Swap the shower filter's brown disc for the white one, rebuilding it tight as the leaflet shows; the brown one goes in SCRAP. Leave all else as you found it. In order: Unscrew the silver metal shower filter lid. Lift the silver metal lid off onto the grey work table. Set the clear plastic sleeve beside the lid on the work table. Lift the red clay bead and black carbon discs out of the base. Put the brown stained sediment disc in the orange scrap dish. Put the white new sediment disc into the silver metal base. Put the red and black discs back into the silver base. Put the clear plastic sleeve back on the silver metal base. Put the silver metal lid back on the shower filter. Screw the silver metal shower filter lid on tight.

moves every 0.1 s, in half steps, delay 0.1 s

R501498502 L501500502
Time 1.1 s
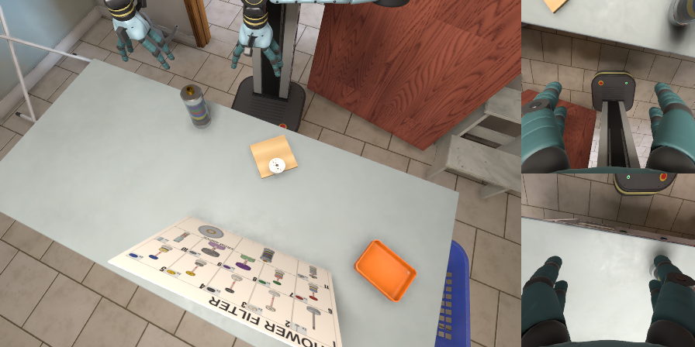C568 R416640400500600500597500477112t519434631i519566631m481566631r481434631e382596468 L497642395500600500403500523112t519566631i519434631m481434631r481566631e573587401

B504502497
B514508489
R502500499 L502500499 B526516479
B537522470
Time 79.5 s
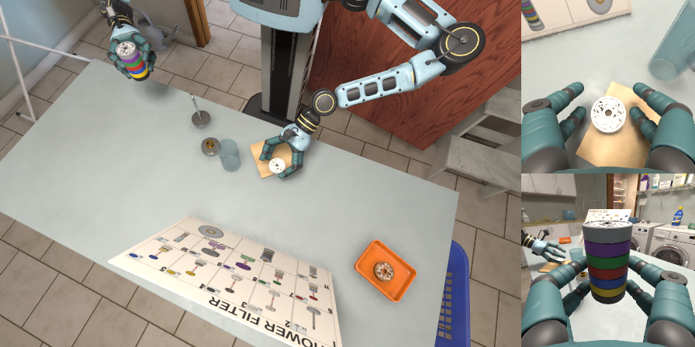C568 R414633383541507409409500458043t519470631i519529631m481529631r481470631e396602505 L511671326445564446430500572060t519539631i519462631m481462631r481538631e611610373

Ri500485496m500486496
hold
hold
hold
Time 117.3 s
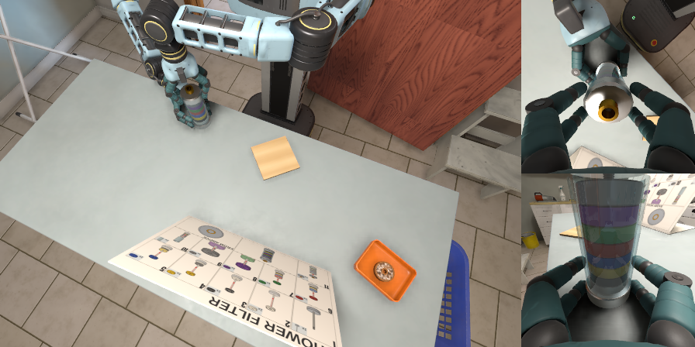C568 R449673371565517426425499433053t519466630i519536631m481536631r481465631e388620470 L450644370500600500592500539054t519535630i519465631m481465631r481535631e526594363

L503498503499354502500i500499500m500499500r500501500
L504498501499352502500
L504498501499352502500i500501500
L504500501500352500500
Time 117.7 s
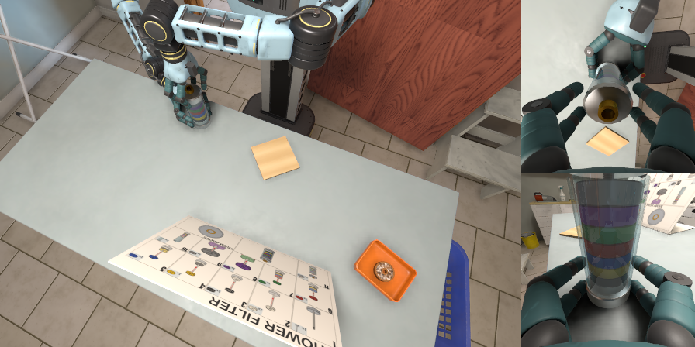C568 R449673371565517426425499433053t519466630i519536631m481536631r481465631e388620470 L450644370500600500539500592060t518538631i519461631m481462631r481538631e526594363

L502500501500352500500
L502498501500352500500
L501498502499352502500e501486502
L503498503499352502500
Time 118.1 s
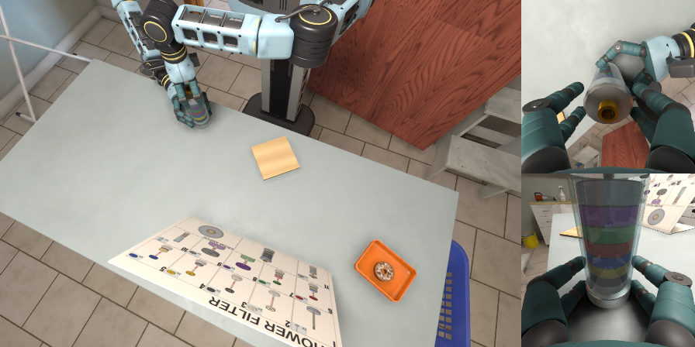C568 R449673371565517426425499433053t519466630i519536631m481536631r481465631e388620470 L450644370500600500461500592060t518538631i519462631m481462631r481538631e526593363

L504498501499350502500
L504498501500350500500
L504500501500352500500
L504500501500352500500
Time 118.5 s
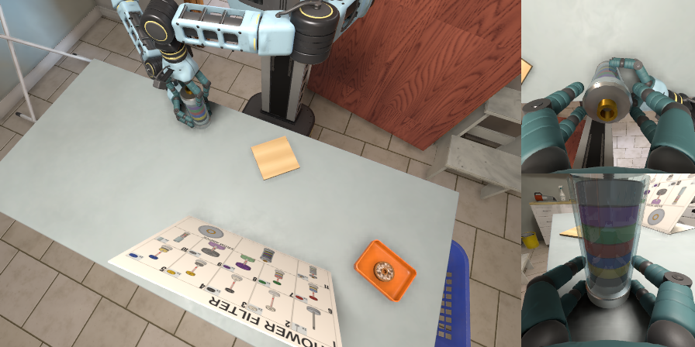C568 R449673371565517426425499433053t519466630i519536631m481536631r481465631e388620469 L450644370500600500406500535060t518538631i519462631m481462631r481538631e527590364

L504498501500352500500
L502498501500352500500
L502498501500352500500
L501500502499352502500
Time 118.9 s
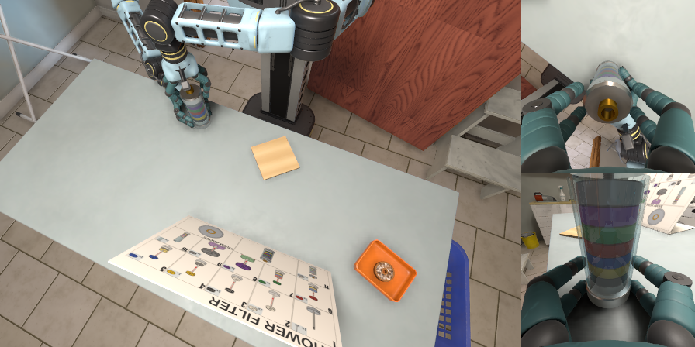C568 R449673371565517426425499433053t519466630i519536631m481536631r481465631e388620470 L450644370500600500410500457060t518538631i519462631m481462631r481538631e527589364

L503498503499352502500
L504498501500352500500
L504498501500350500500
L502498501500350500500
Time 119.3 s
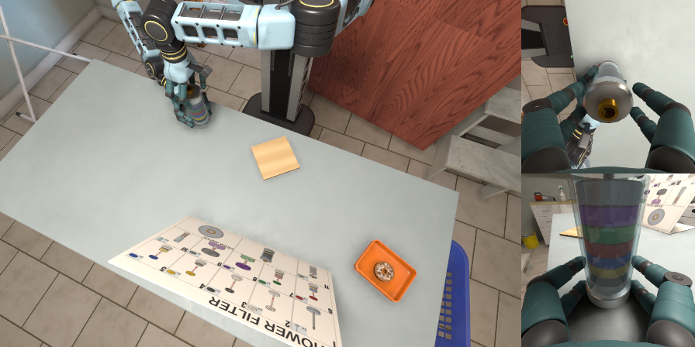C568 R449673371565517426425499433053t519466630i519536631m481536631r481465631e388620470 L450644370500600499469499405060t518538631i519462631m481462631r481538631e527587364

L502498501499352502500
L504500501499352502500e498480508
Rt500514498m500475494 L503500503501352502500
L504498501502358501500
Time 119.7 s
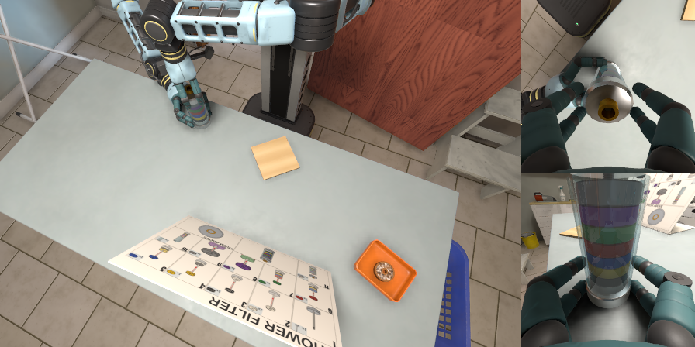C568 R449673371565517426425499433053t519466630i519536631m481536631r481465631e388620470 L450644370500600499547499412060t518538631i519462631m481462631r481538631e526584365

L502498501502396501500
L502498501500440500500
hold
hold
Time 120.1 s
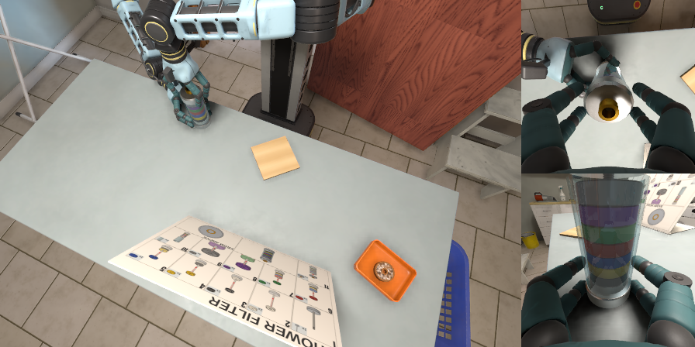C568 R449673371565517426425499433053t519466631i519535631m481536631r481465631e388620470 L450644370500600500590500456060t518538631i519462631m481462631r481538631e526582366

hold
hold
L504500501500510500500t500494500i500506500m500506500r500494500
L504500501500528500500t500488500i500512500m500512500r500488500
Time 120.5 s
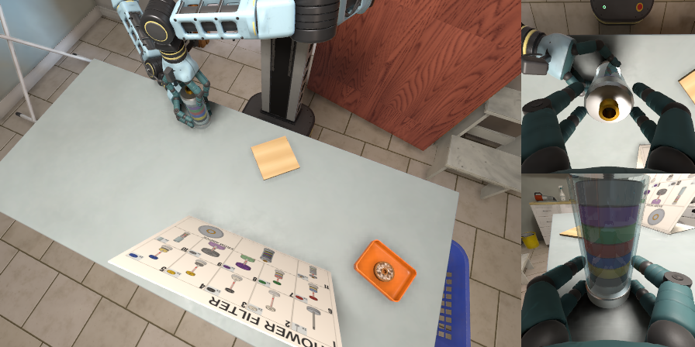C568 R449673371565517426425499433053t519466631i519535631m481536631r481465631e388620470 L450644370500600500591500459060t518538631i519462631m481462631r481538631e526582366

L504498501500566500500t500488500i500512500m500512500r500488500
L504498501500602500500t500495500i500512500m500512500r500488500
L501498502500628500500t500495499i500507499m500507499r500493499
L501500502500642500500t500489497i500517496m500516496r500485496
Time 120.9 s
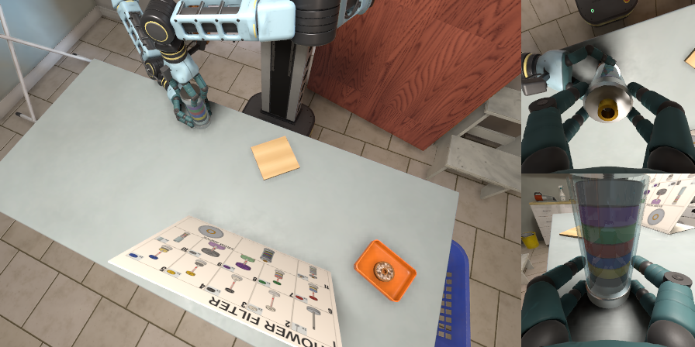C568 R449673371565517426425499434053t519466631i519535631m481536631r481465631e388620470 L450644370500600500571500429047t519531632i519469632m481469632r481531632e526583366

L504500501500646500500t500484495i500524493m500523493r500477493
L504500501500648500500
L504498501500650500500i500523493
L502498501500650500500
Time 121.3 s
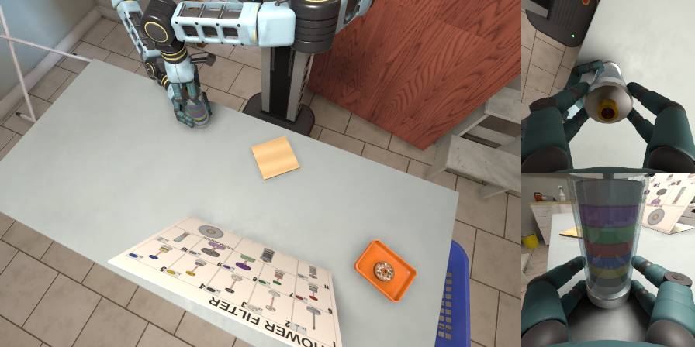C568 R449673371565517426425499434053t519466631i519535631m481536631r481465631e388620470 L450644370500600500500500400044t519530631i519470631m481470631r481530631e527586365

L504498501498650499500
L502498501498650501500
L503498503498650501500
L504498501500650500500
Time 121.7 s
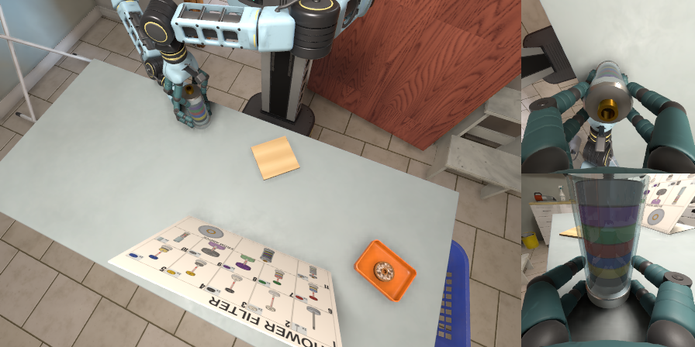C568 R449673371565517426425499434053t519466631i519535631m481536631r481465631e388620470 L450645370500600500427500432044t519530631i519470631m481470631r481530631e527588364

L504498501500650500500
L502498501500650500500
L502498501499650502500
L501498502499650502500
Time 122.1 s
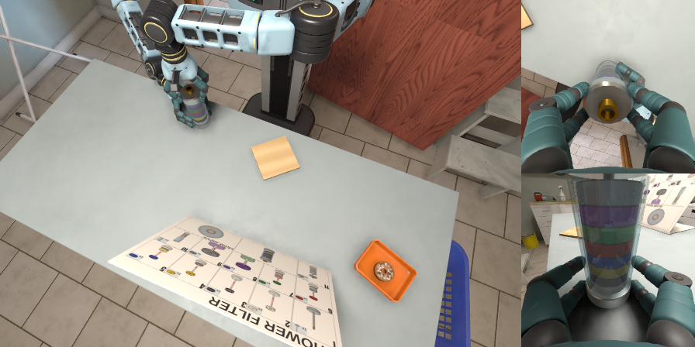C568 R449673371565517426425499434053t519466631i519535631m481536631r481465631e388620470 L450645370500600500400500506044t519530631i519470631m481470631r481530631e526590364

L504498501499650502500
L504498501498648501500
L504498501499648502500
L502498501500650500500
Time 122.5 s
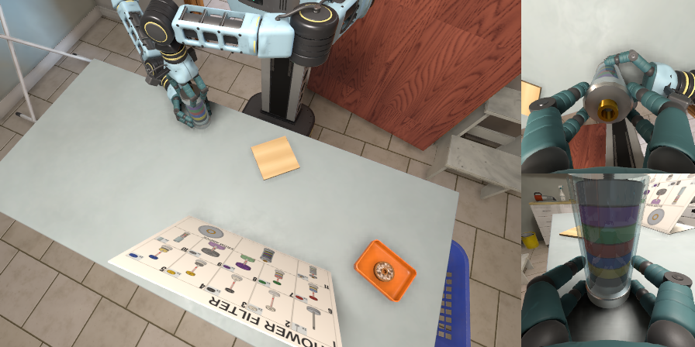C568 R449673371565517426425499434053t519466631i519535631m481536631r481465631e388620470 L450645370500600500436500577044t519530631i519470631m481470631r481530631e526592363

L502498501500650500500
L501498502500650500500
L501498502500650500500
L501498502500650500500
